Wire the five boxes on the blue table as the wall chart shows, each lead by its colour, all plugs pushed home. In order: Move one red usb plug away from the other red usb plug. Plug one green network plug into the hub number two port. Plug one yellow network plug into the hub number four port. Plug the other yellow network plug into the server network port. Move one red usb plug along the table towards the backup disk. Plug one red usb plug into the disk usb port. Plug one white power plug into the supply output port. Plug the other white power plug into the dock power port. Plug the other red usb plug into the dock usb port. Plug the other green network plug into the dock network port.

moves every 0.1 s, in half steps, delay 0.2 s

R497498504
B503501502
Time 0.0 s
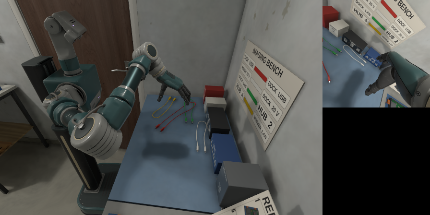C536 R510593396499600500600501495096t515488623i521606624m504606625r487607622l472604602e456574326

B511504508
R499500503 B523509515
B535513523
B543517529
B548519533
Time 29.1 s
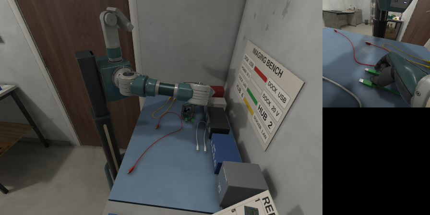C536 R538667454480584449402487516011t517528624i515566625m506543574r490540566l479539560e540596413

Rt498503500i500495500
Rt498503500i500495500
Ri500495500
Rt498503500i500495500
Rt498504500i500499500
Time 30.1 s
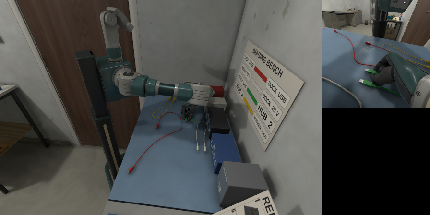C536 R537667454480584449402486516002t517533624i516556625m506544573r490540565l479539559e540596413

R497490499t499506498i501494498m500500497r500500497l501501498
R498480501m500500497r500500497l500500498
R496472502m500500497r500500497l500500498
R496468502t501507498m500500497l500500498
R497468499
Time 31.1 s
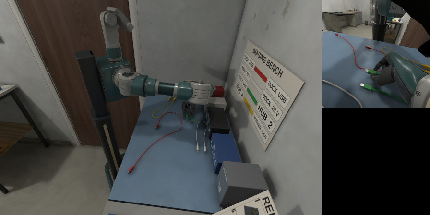C536 R537660454480584449402486516003t516533624i516556625m506545565r490541558l478541552e540593411

hold
hold
R497498499
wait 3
R496488500t502508498l500500499
R493476495500496500500t502509498i501493498m500500499
R488460482500490500500r500501499l500501499
R479452466500486500500
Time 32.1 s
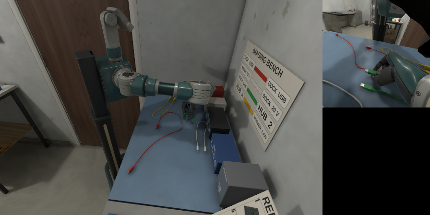C536 R537660454480584449402486516003t516533624i516556625m507545564r490542557l478541552e540592411

R474450453500484500500t501508498i501492497m500500499
R471460447500484500500e484472454
R476472456500488500500t501510497i502490496e485482460
R483484473500492500500t501512496i502489496e490494474
R490492490t501510497i501491497r500500499e495502487
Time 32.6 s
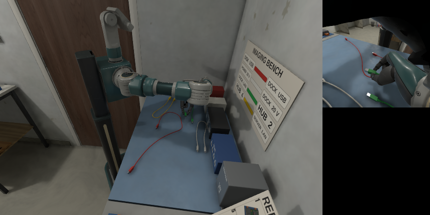C536 R533649445486584448401486505002t517534624i516556625m507545563r490543556l478542551e537587402

R494498497t501508498i501493498e499498498
hold
Ri501492497
hold
B499499496
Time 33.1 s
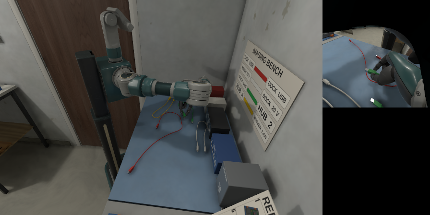C536 R531647441487584447401486501002t517534624i516556626m507545563r490543556l478542551e536585398

B498496484
B496493466
B495489448
B493487435
B492485429
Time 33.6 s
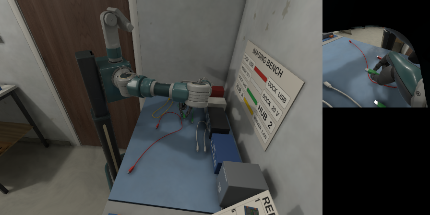C536 R530647436485584448401486505002t517534624i516556625m507545563r490543556l478542551e533585392

B491485428
R497498504 B492486432
B493488441
B495491455
B497495473
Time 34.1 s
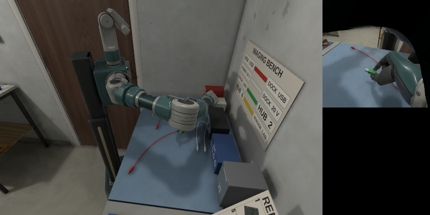C536 R521647402473584453405486529002t517534624i516556625m507545563r490543556l478542551e514585361

hold
hold
hold
hold
hold
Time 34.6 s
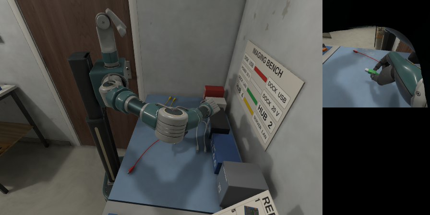C536 R516647392469584455408486537002t517534624i516556625m507545563r490543556l478542551e505585350

hold
hold
hold
R495494491502494495500
R493488479502488487500
R488480461504478475500e460472465
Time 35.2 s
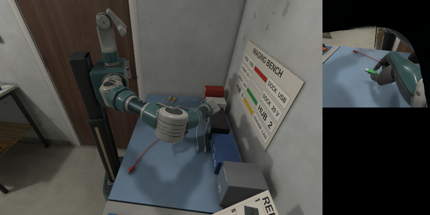C536 R516647392469584455408486537002t517534624i516556625m507545563r490543556l478542551e505585350

R484476450507470467500e442466452
R480472443509464463500e424476441
R481472440514462463500t500510497i501491497
R483472439517460464500t500508498i501493498
R483472436518460463500
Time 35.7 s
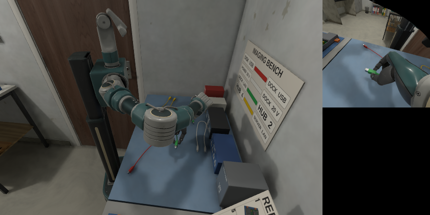C536 R515643381497590457402505517002t517534624i516556625m507545563r490543556l478542551e494580341

R481472433519462464500t501510497i502490497
R483470427523462467500t501512496i502488496
R483468418527462470500t501514495i502486495
R484464408528462471500t501515495i502485494e340570482
R481460399523468476500t501517494i503483493e359550500
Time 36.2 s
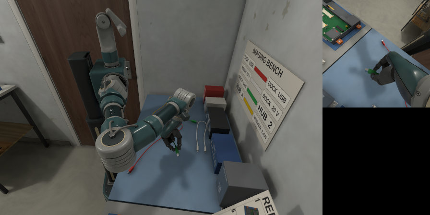C536 R512636365537590479407535488002t517534624i516556626m507545563r490543556l478542551e463588325

R481456394517474481500t501518493i503482492e379518507
R484456395511482487500e412496509
R487456398507490492500e436476508
R489458406503494496500e457468505
R491462416e472462504
